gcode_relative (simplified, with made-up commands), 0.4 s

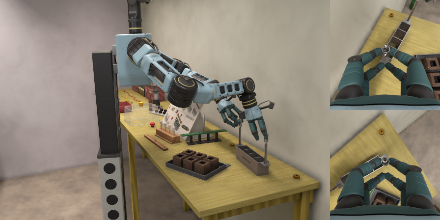R 551 -327 183, 32 -14 -94, -37 -93 1, 11, tips 19 -13 131, 19 14 131, -19 6 128, -19 -6 128. L 524 -82 172, 43 -55 -72, -79 -62 0, 13, tips 18 15 131, 19 -14 130, -19 -8 129, -19 8 129. Base. Camera 62 -1547 622, 7 97 -24, 100 -8 -4

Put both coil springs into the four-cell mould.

T1 G91 G1 X0.1 Y0.0 Z-43.7 A0.0 B0.0 C0.0 S0.0
T2 G91 G1 X0.7 Y-0.4 Z-36.2 A0.0 B0.0 C0.0 S0.0
